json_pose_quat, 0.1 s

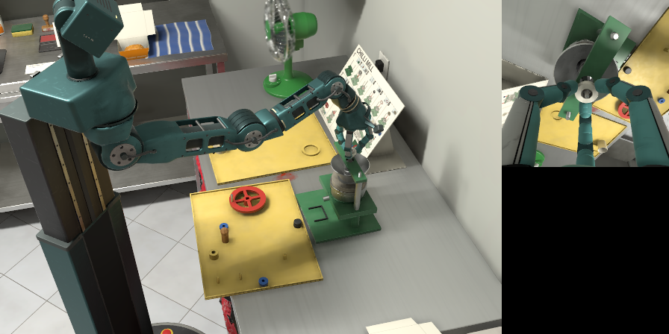R 488 514 255, 1 -2 -100, -80 -60 0, 25, tips 0 -20 152, 20 11 152, -17 10 152. Base. Camera 889 -826 1356, -37 67 -64, 89 45 -4
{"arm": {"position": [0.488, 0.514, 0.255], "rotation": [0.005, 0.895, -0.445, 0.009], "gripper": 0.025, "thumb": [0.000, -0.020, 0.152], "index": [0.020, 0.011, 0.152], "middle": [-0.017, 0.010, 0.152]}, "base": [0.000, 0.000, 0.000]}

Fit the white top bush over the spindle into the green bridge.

{"arm": {"position": [0.488, 0.513, 0.243], "gripper": 0.010, "thumb": [0.000, -0.010, 0.148], "index": [0.005, 0.004, 0.146], "middle": [-0.004, 0.003, 0.146]}}
